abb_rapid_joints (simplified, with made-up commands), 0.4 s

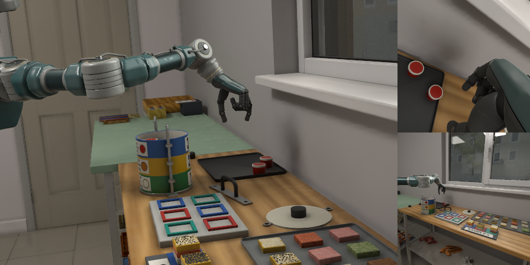R joints 108 88 -101 85 62 -72 50, 486 -620 1027, 0 1 -100, 63 -78 -1, 34, tips 15 13 124, 15 80 125, 6 43 74, -10 41 66, -21 39 59. Torso joints 682. Base. Camera -712 -1540 1272, 73 66 -18, 66 -75 -7
MoveAbsJ [107.9,88.1,-101.3,84.6,62.3,-71.7,50.4], v10, fine, tool0;
g_MoveTo 33.9;
Set_thumb [14.9,12.8,124.3];
Set_index [15.1,80.2,125.2];
Set_middle [6.4,43.2,74.3];
Set_ring [-9.5,40.7,65.7];
Set_little [-21.4,39.4,59.4];
Set_torso [682.3];
Set_base [0.0,0.0,0.0];

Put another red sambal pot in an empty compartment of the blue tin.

MoveAbsJ [102.9,76.2,-111.0,67.9,62.1,-64.8,66.0], v300, fine, tool0;
g_MoveTo 33.7;
Set_thumb [15.5,13.0,124.3];
Set_index [15.1,80.4,125.2];
Set_middle [6.4,43.2,74.4];
Set_ring [-9.5,40.7,65.8];
Set_little [-21.3,39.4,59.5];
